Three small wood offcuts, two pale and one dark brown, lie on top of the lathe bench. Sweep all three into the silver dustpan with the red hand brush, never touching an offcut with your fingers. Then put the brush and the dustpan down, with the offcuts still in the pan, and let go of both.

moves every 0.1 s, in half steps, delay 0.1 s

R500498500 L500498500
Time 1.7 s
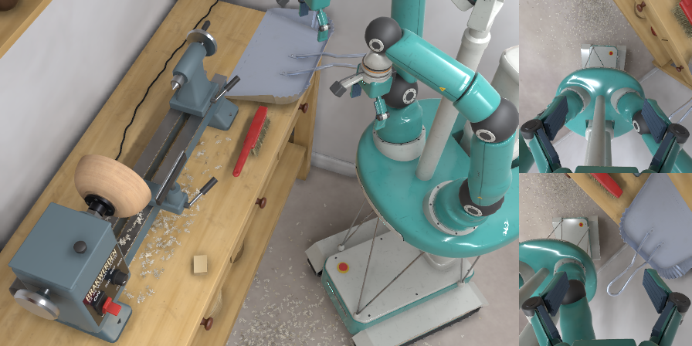C556 R531767550500600500459500591096e593738571 L558764474500600500460500592096e616735443

E510494
E533481
E560466
E575458
E568462
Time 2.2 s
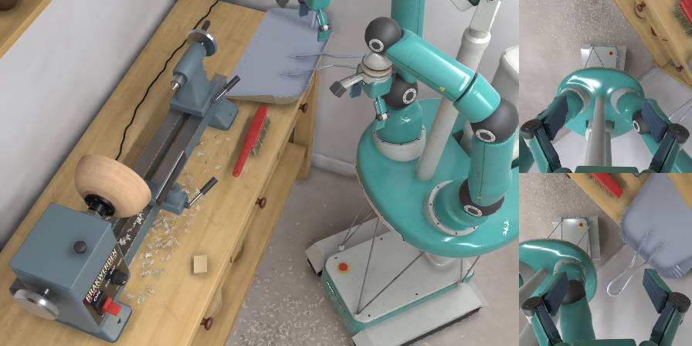C556 R531767550500600500459500591096e593738571 L558764474500600500460500592096e616735443

hold
hold
hold
hold
hold
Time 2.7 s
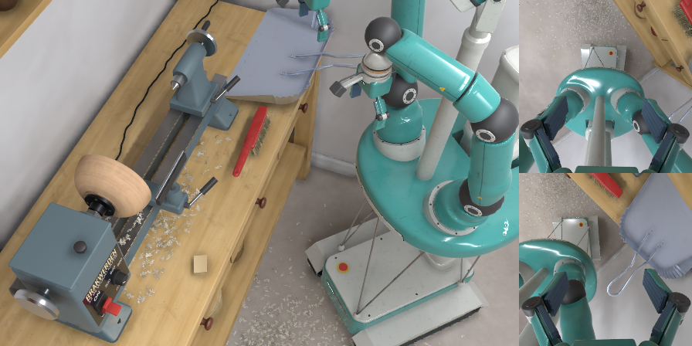C556 R531767550500600500459500591096e593738571 L558764474500600500460500592096e616735443

hold
hold
hold
R502506500e500510500 L502506500e500508500
R502520500e500522500 L502520500e500522500
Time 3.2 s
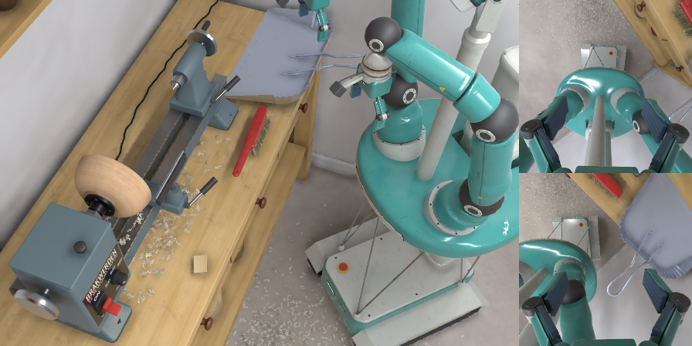C556 R531767550500600500459500591096e593738571 L558764474500600500460500592096e616735443

R500532500e500536500 L500532500e500536500
R500542502e502542500 L500542500e502540500
R500552502e504542501 L500552500e503542497
R500546500e502542501 L500546502e503540497
R500538500e500540500 L500538502e500540500
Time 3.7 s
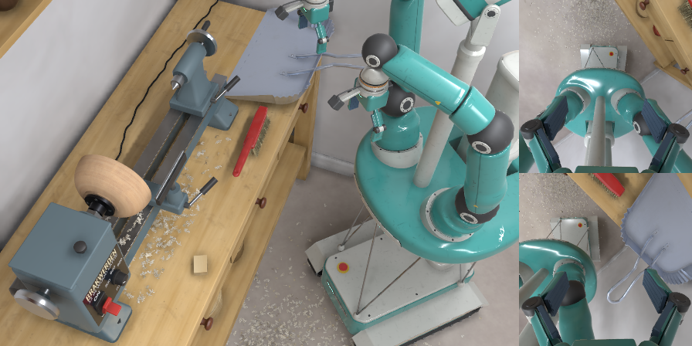C556 R531779550501600500459500591096e594747571 L558776474500600500460500592096e617744443

R500536500e500540500 L500536500e500540500
R500538500e500540500 L502538500e500540500
R500536500e500540500 L502536500e500540500
R502536500e500540500 L500536500e500540500
R502538500e500540500 L500538500e500540500
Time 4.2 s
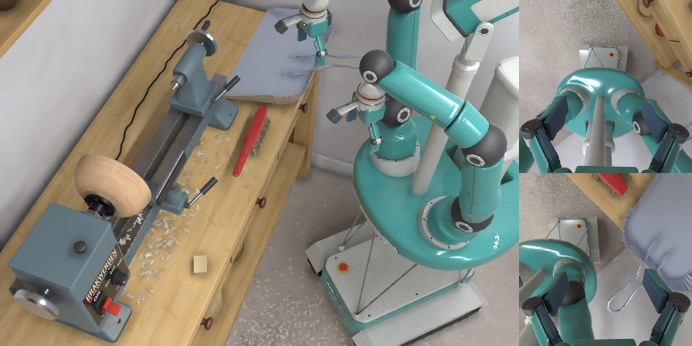C556 R531790550500600500459500591096e594758571 L558787474500600500460500592096e617755443

R500538500e500540500 L500538500e500540500
R500536500e500540500 L500536500e500540500
R500536500e500540500 L500536500e500540500
R500532500e498540499 L500532500e499540502
R500520500e496536499 L500520500e497536503
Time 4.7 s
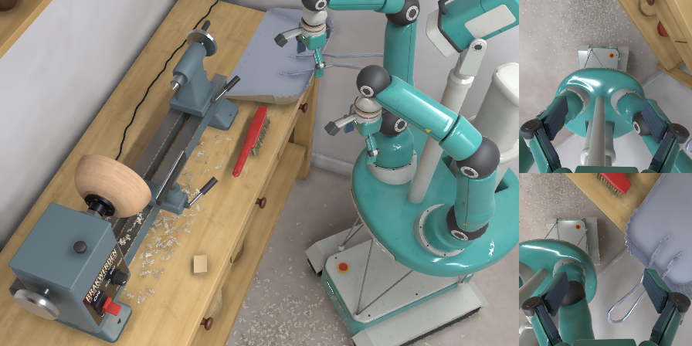C556 R531801550500600500459500591096e594770571 L558798474500600500460500592096e617766443

hold
L502500501
hold
hold
hold
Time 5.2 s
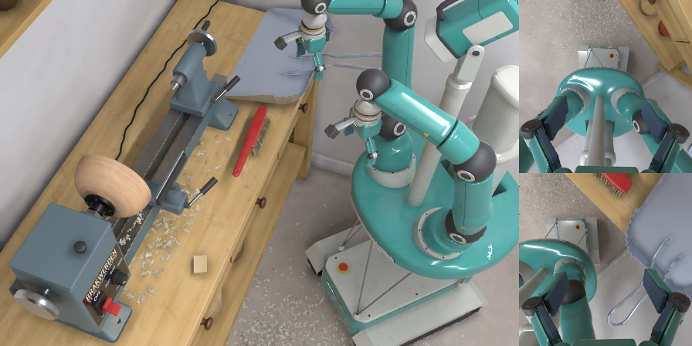C556 R531803550500600500459500591096e593774571 L558800475500600500460500592096e616770443

L500498500
R502490501e502492500 L500488500e500492500
R500474502e502476500 L500472500e500476500
R500458500e500462500 L500458500e500462500
R500450500e498458499 L500450500e499458502
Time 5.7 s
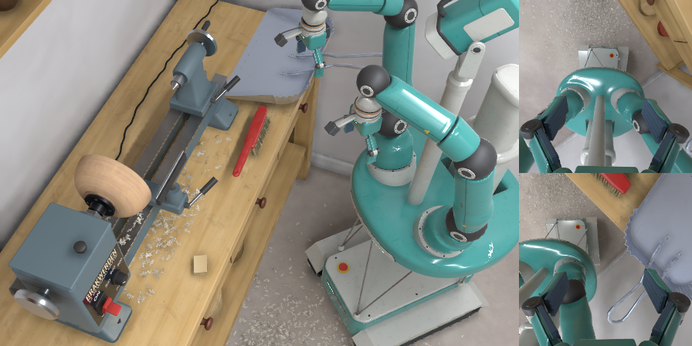C556 R531799550500600500459500591096e593772571 L558796474500600500460500592096e616768443

R500450500e498458499 L500450500e499460502
R500454500e498460500 L502454500e500460500
R502462500e502460501 L502462500e503460497
R502476500e507466502 L500476500e505464495
L500492500
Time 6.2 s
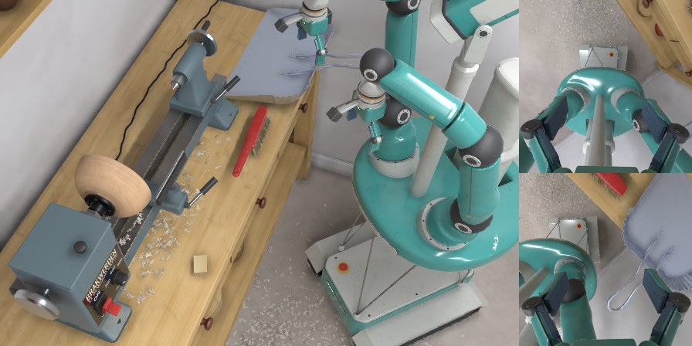C556 R531787550500600500459500591096e592760571 L558784474500600500460500592096e616757444

hold
hold
hold
hold
R500498500 L500498502
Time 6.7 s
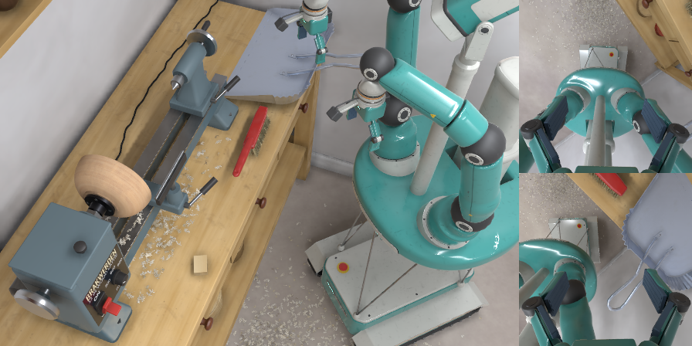C556 R531787550500600500459500591096e593758571 L558784474500600500460500592096e616755443

hold
hold
hold
hold
hold
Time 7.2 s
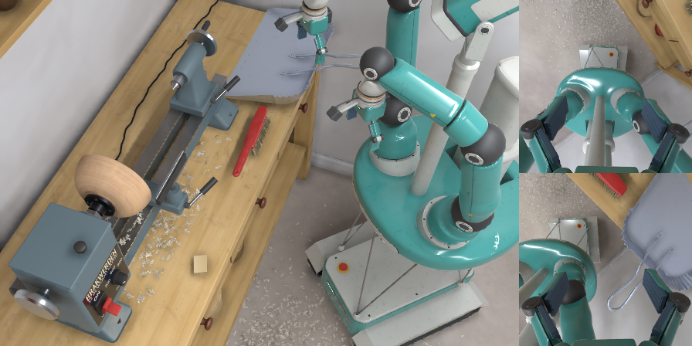C556 R531787550500600500459500591096e593758571 L558784475500600500460500592096e616755443

hold
hold
hold
hold
hold
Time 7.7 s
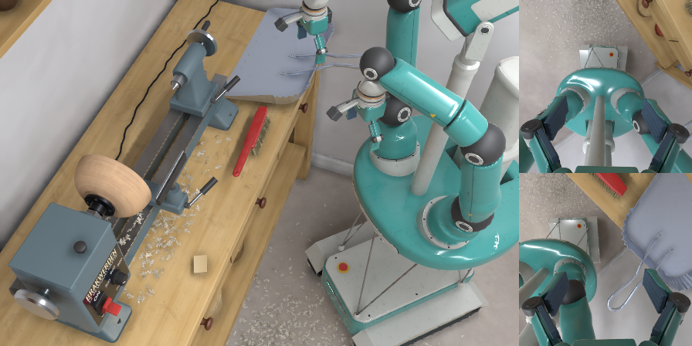C556 R531787550500600500459500591096e593758571 L558784475500600500460500592096e616755443

hold
hold
hold
hold
R505506511500504498500 L496502499499504502460
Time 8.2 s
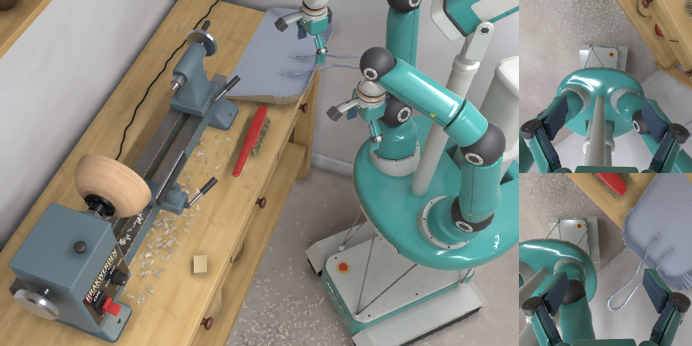C556 R531787550500600500459500591096e593758571 L558784475500600500460500592096e616755443

R510516524501510496500 L489508499496508507460
R519532543500518492500 L481516499493514514460
R525546560499526488500 L471522499493520520500
R532552570500532485500 L467526498491524523464
R535556574502534485500 L464526497489528523500
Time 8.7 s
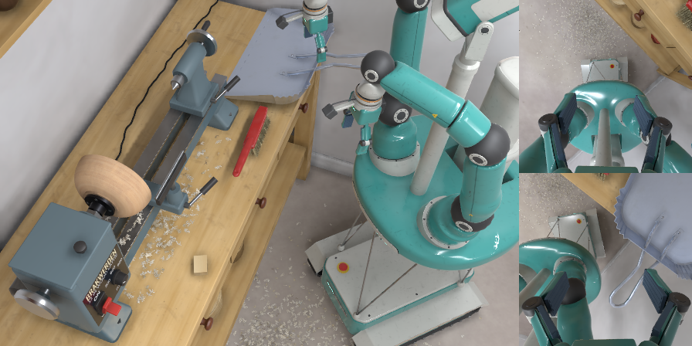C556 R535796561508600499475503597096e598758570 L553789474488599495472501596070e618754443

R537558575502534483500 L465524499489528523500
R538560577502534483500 L467522498489528523500
R540560577502534485500 L467520498489528523500
R539560575502534485500 L467518498489528521500
R539560575504532484500 L467516500489530521500
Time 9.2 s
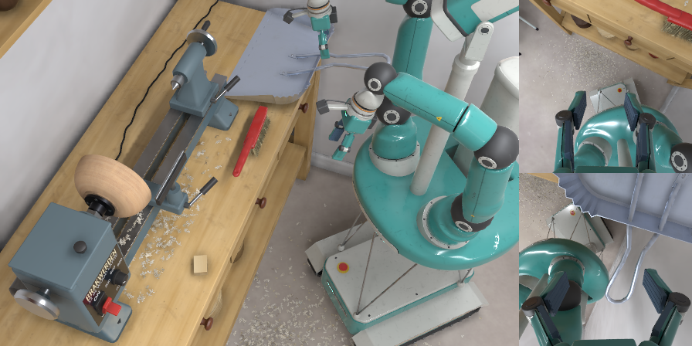C556 R546813582522597494509505599096e602755562 L543796473465593492498508600053e622754440

R539560573504532484500 L465516501489530523500
R536550563503528487500 L467514500491528523500
R529538550501522489500 L467512500491528523500
R516524531502512493500 L467510500491530523500
R506510515501504498500 L466510502493530522500
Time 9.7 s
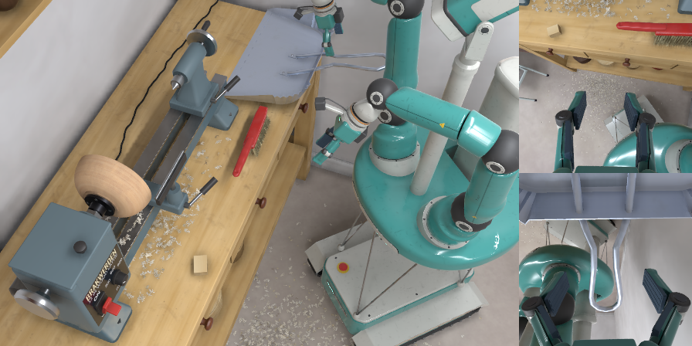C556 R555827598531594487535501594096e591755560 L533801474444583496523520595053e626754437

R503500503 L466510502493530522500
R500498500502500500500 L466510502493530522500
L468512504493530522500
L468514502493530522500
L468516504495530522500
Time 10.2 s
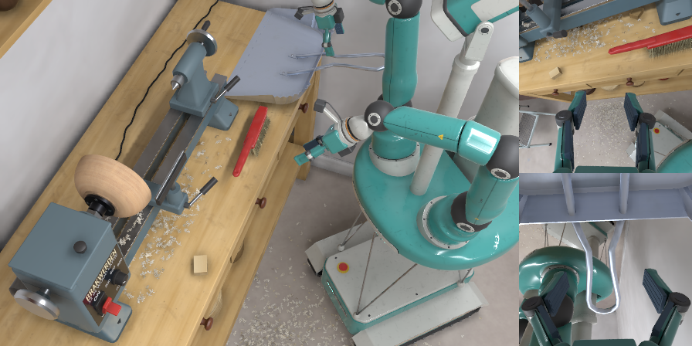C556 R556828599532594488536500593096e590755561 L524804474429570509544533583053e627754434

L468518504495530522500
L470522503493530522500
L470526505493532520500
L472528505493532520500
L474530504493532520500
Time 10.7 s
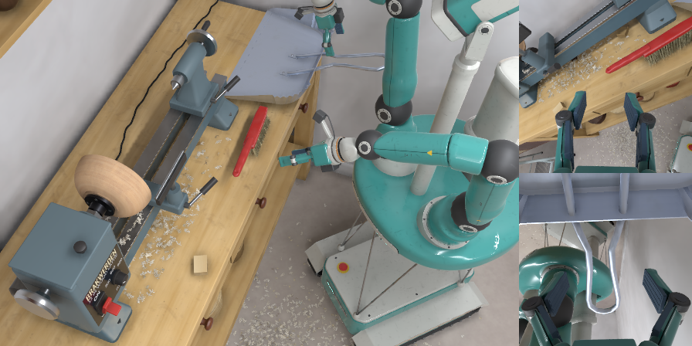C556 R556828599532594488536500593096e590755561 L515811476422556528558549565053e623755432

L476534504495532520500
L476534502495530522500
L478534501495528522500
L478532501496528524500
L478530503496528526500
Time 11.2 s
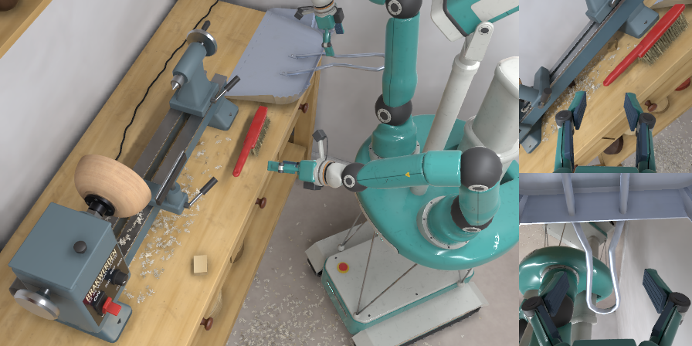C556 R556828599532594488536500593096e590755561 L508822476423542548563564544053e612758429

L480528503498528525500
L480526503499528527500
L478522503499526527500
L477518506499524529500
L477516508499524529500
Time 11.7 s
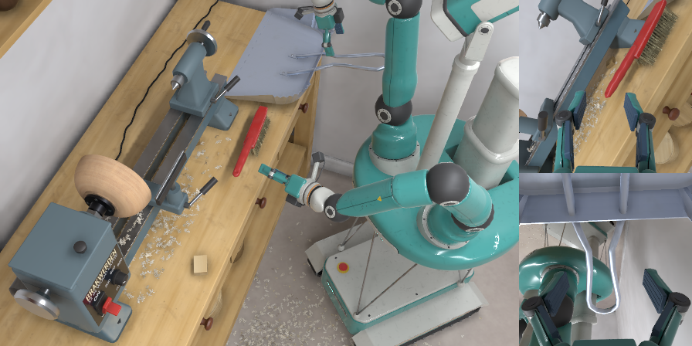C556 R556828599532594488536500593096e590755561 L502829477430524567554580527053e596766425

L476514510499524529500
L474514513497524530500
L473514515497524528500
L473514517497524528500
L475516523495524528500
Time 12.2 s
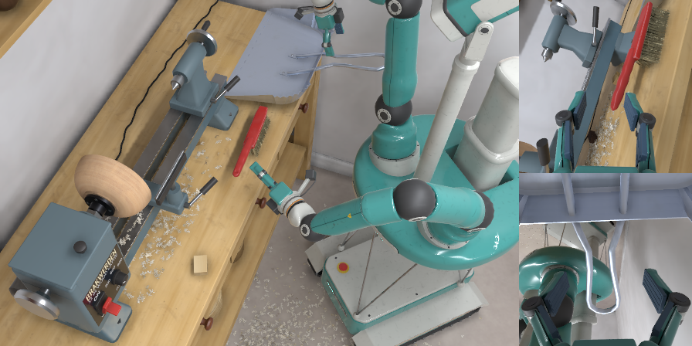C556 R556828599532594488536500593096e590755561 L495834481443508582534593514053e581778423

L477518524492524527500
L480522526490526527500
L480526526490526527500
L482528527490524525500
L484528527489522521500
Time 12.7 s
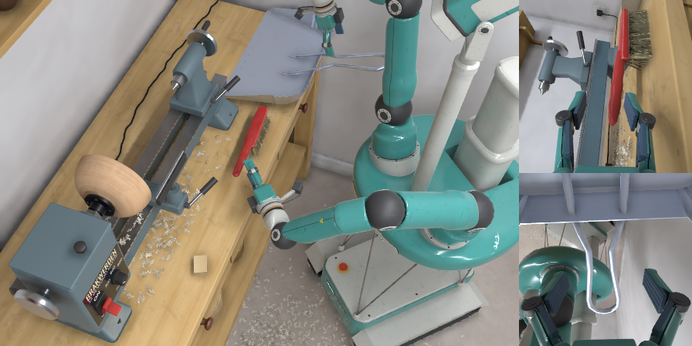C556 R556828599532594488536500593096e590755561 L489841488464503593511599501053e567793425

R502498501 L489524521490518517500
L494520516493514514500
L498510509
hold
hold
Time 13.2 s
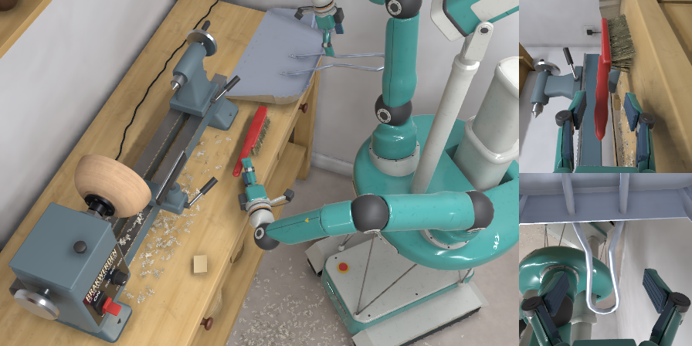C556 R556828599532594488536500593096e590755561 L486847492476506597498600494053e560804429

L500496500498500500500
hold
hold
R500496500
hold
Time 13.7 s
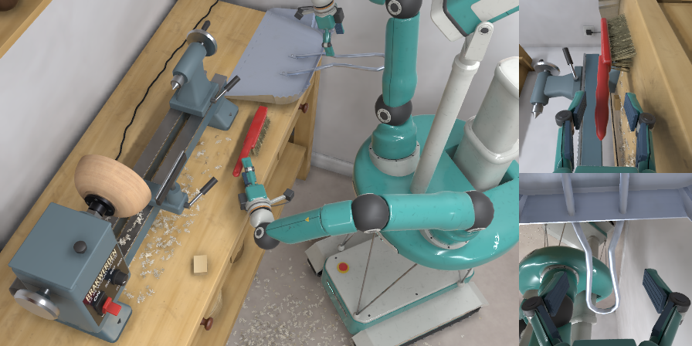C556 R556828599532594488536500593096e590755561 L486846492476506597498600493053e561803429

hold
hold
R504504499500500500484 L500498506
R506512499 L498498515
R510522498 L495498528
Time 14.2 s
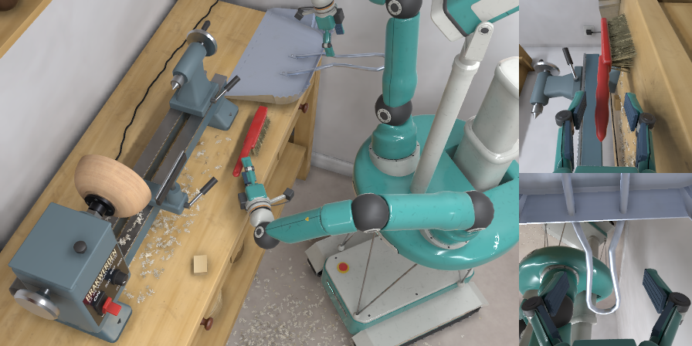C556 R556829599532594488536500593096e590755561 L486846493476506597498600493053e560803430

R514532497 L493498537
R516540496 L490500544
R515542494 L489498546
R515540494 L490498542
R513534495 L492498533
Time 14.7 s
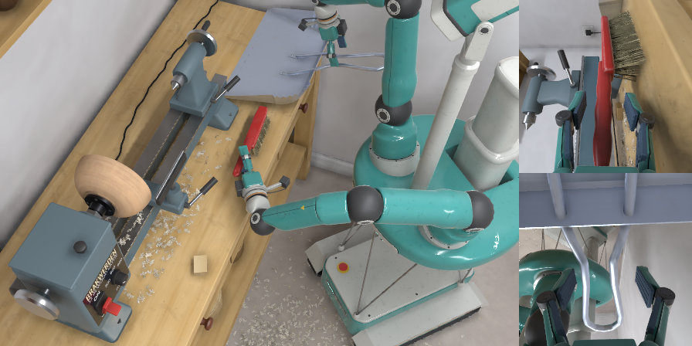C556 R560839598532594488536500593080e590755561 L483847504476506597498600493053e558805436

R509522496 L495498522
R506512499 L499498511
hold
hold
R500498500500500500460 L500498500500500500460
R500498500500500500460 L500498500500500500460
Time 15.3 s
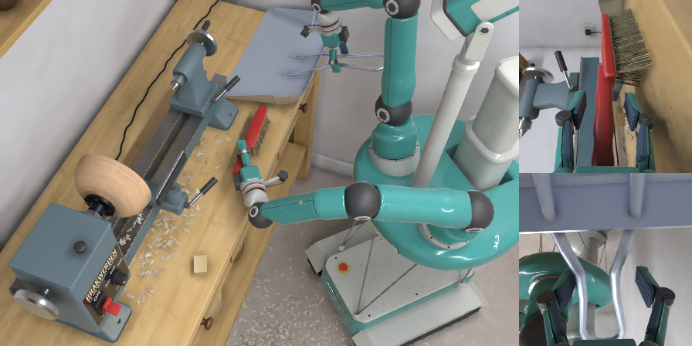C556 R561844597532594488536500593080e589755561 L482847508476506597498600493053e557806440

R500498500500500500460 L500498500500500500460
R502498500500500500460 L500496500500500500460
R502498501500500500460 L502496501500500500462
R502498501500500500490 L502498501
R500498500500500500490
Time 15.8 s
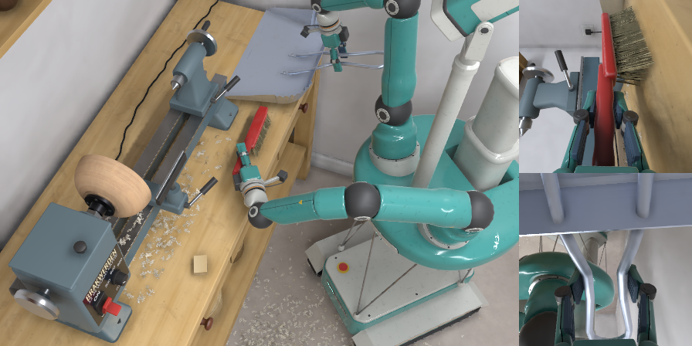C556 R561844597532594488536500593054e589755561 L482847508476506597498600493021e557806440

R500498500500500500490
hold
hold
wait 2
L499494496
L498486490500498500500
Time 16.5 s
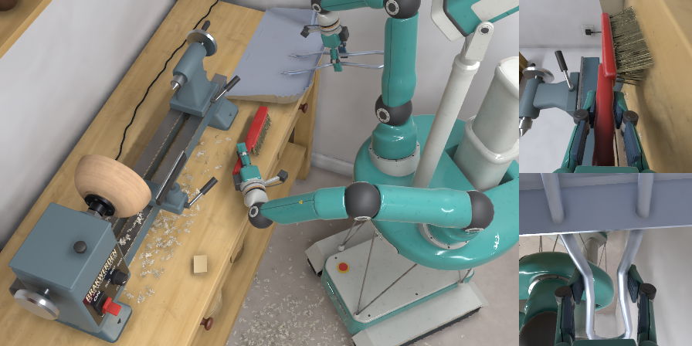C556 R561844597532594488535500594054e589755561 L482847508476506597498600493021e557806440

L492476475501492498500
L486470460500486494500
L482472445500478490500
L482476435501472487500
L486480427500468485500
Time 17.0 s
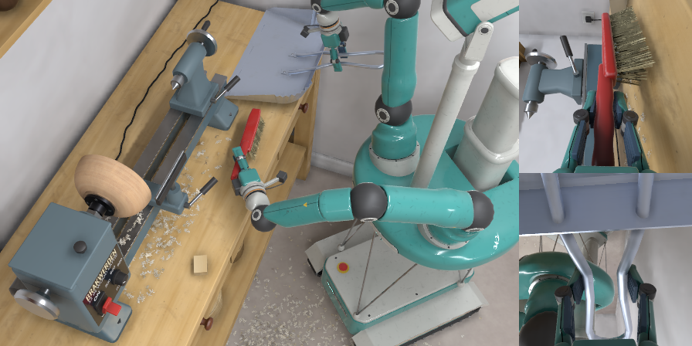C556 R561844597532594488535500594054e589755561 L479842499466509594503600492021e561800435

L489482424500466485500
L494486425500466485500
R502498501 L496488425500466484500
R511498501 L502490425500466485500
R522498505500496500500 L506490424502464485500
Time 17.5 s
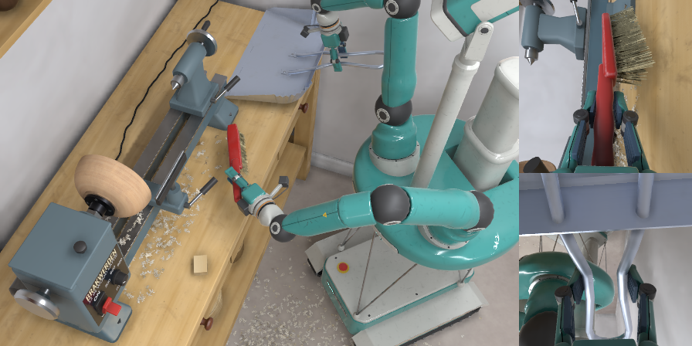C556 R561844597532594488535500594054e589755561 L476838479439516578519598495021e571788426

R541498508500492500500 L509490428503466487500
R556498511500490500500 L511492429503466487500
R563496511500486500500 L514492431503464487500
R562496507500482500500 L514490433503464489500
R545496499500478500500 L513492437506466490500
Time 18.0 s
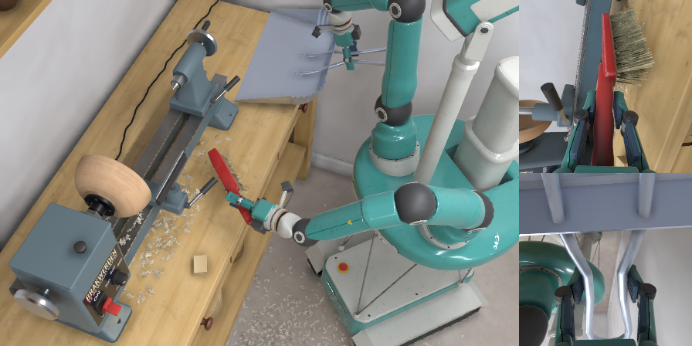C556 R573844599533594490527500596054e592753555 L478837458419525553532594506021e582778421

R522496490502474500500 L511494437506466490500
R495496481502470500500 L510494440506464490500
R477498473500470500500 L510492442506464490500
R472498470500470500500 L509494444507464488500
R472498470498470500500 L509498446509466487500
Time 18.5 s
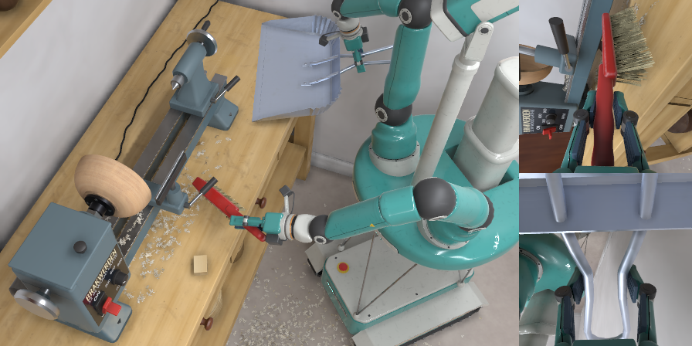C556 R576844595534594499503499600054e598753549 L482836441408532524537590521021e590772420

R474496469498470500500 L507498447510468489500
R476496469500472500500 L505496447513468486500
R476498469498472500500 L501490448517470487500
R476498471499474502500 L495486448522474488500
R480498476499478502500 L489480441528478489500
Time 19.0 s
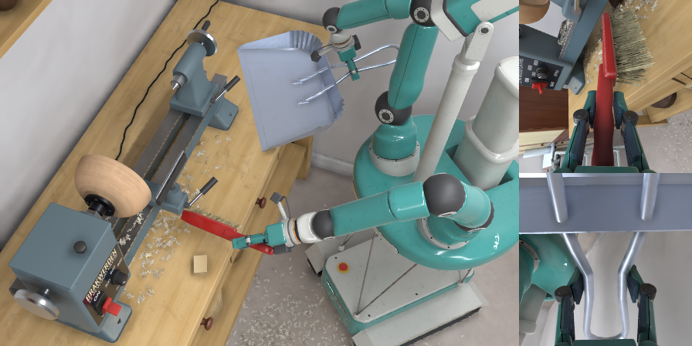C556 R569844587534594509476499597054e605754553 L483836426410544500539582542021e594769420

R483498482498484500500 L484470436531480492500
R491498490498490500500 L482466430533482494500
L482468426536486495500
L485478425536488495500
L489492431536488497500
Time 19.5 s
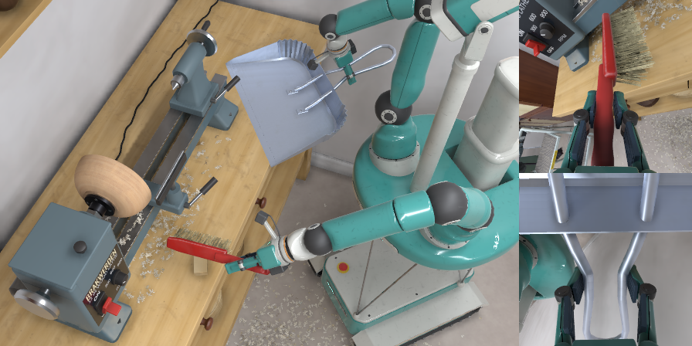C556 R565844583531594513464499593054e607754556 L479831407415553499537561570021e595771415

L490514443534488498500
L491536455534490498500
L491554471536490497500
L489566482536490497500
L490572492532490498500
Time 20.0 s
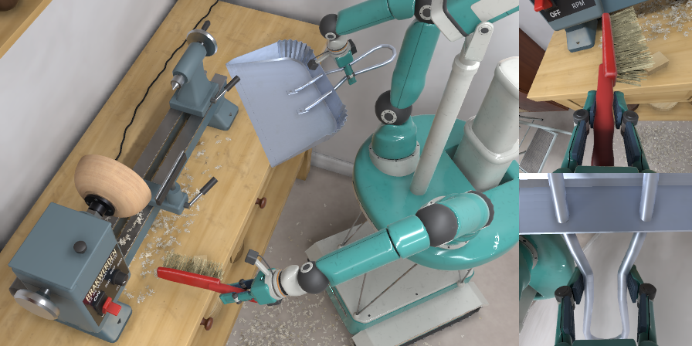C556 R565844583531594513464500593054e607754556 L477838392417555509531531590021e589780407

L491570496531488500500
L494554500523490500500
L498534499515494500500
L500512500
hold
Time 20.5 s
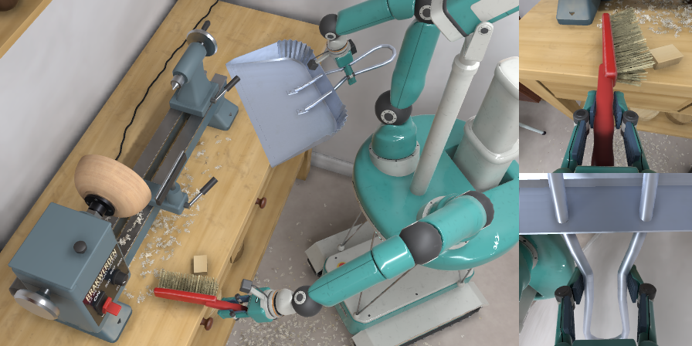C556 R565844583531594513464500593054e607754556 L474855391417553515523508597021e583790402

hold
hold
L500496500
hold
L501494506500500498500
L505494513499500496500
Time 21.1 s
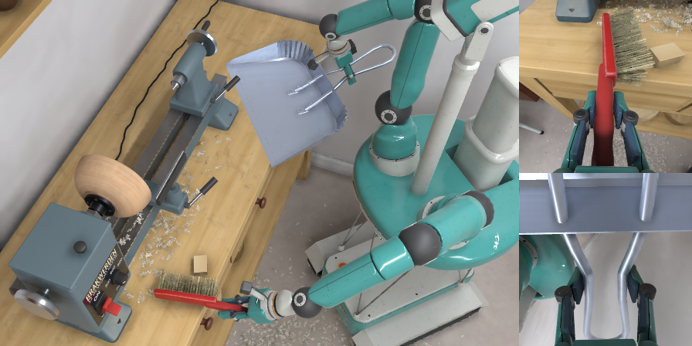C556 R565844583531594513464499593054e607754556 L474856391417554515523507597021e583791402

L509494529499500496500
L511494545501502496500
L515494558
L518494564500502500500
L519496567500504500500
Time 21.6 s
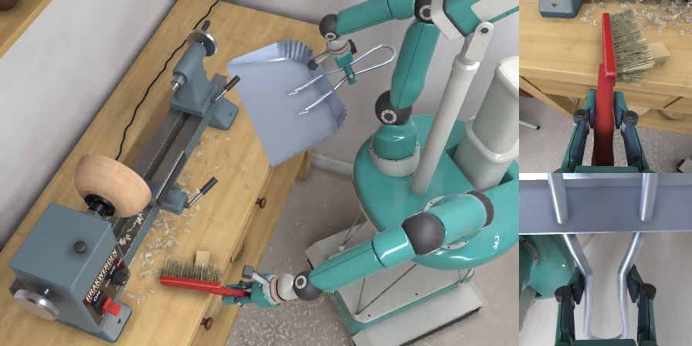C556 R565844583531594513464499593054e607754556 L477856401420557516523506597021e584786406

L517496568
L515496566500504502500
L512496565500506502500
L512496565500508502500
L512496565500508502500
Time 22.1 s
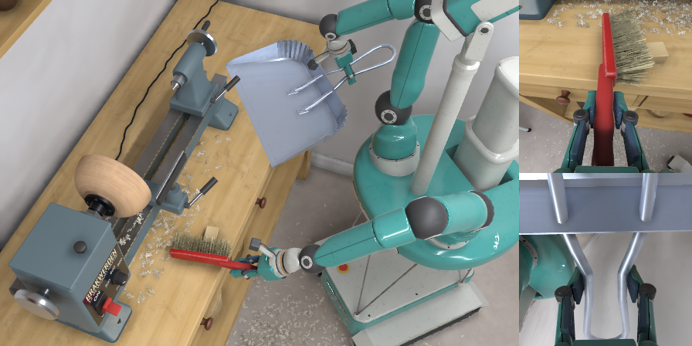C556 R565844583531594513464499593054e607754556 L482856421420558519527507596021e586780412

L512494563500508502500
L510494564500508502500
L510496564502510500500
L509496562502510500500
L509496560500510502500
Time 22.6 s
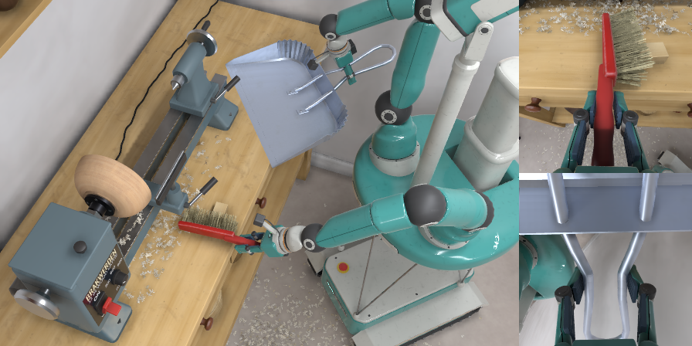C556 R565844583531594513464499593054e607754556 L484856439423558525535506593021e585777418

L509496562500512502500
L511496561500512502500
L511496559500514502500
L510496557502514501500
L510496557502516501500
